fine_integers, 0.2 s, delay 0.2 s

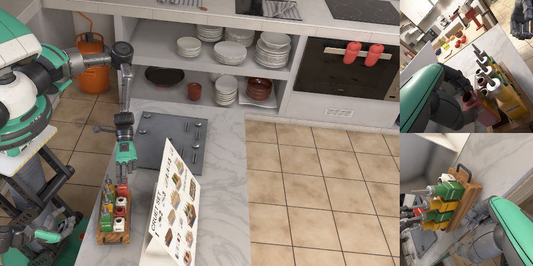R 323 -194 139, -2 100 -7, 68 -4 -74, 30, tips 15 24 125, 21 70 125, 4 69 125, -12 70 122, -28 72 109. L 428 13 160, 18 -29 -94, -42 84 -34, 29, tips 15 -25 125, 24 -68 126, 7 -69 125, -10 -43 56, -22 -42 51. Base. Camera 917 -818 1232, -19 73 -66, 94 32 9
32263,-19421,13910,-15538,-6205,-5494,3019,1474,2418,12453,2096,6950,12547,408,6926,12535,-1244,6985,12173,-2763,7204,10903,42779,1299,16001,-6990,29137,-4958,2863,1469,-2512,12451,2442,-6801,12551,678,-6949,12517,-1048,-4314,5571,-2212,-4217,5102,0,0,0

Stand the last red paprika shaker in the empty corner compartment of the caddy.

32255,-19412,13918,-15539,-6207,-5495,3026,1509,2375,12450,2094,6954,12545,408,6920,12538,-1245,6979,12176,-2751,7136,10894,42504,976,15463,-6837,29273,-4803,1395,1692,-4683,11848,2271,-5659,12245,559,-5958,12120,-1070,-4346,5540,-2143,-4129,5073,0,0,5
